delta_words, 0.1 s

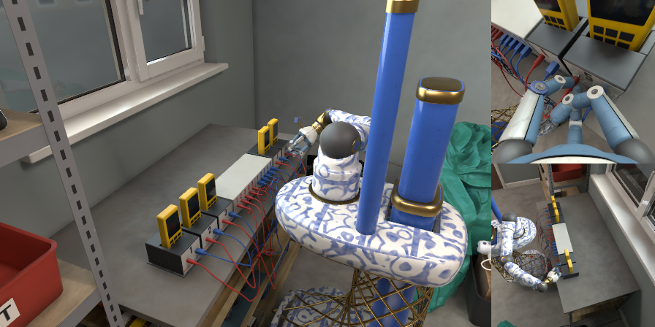R 172 687 1400, -78 55 -29, 16 63 76, 11, tips 0 -6 144, -18 -10 95, -7 11 147. Base. Camera 1501, -2 47 88, 100 4 0

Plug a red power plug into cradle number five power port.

R left 6 away 2 tipaway 0 open 2t500518488i500500500m511478489 B500500500
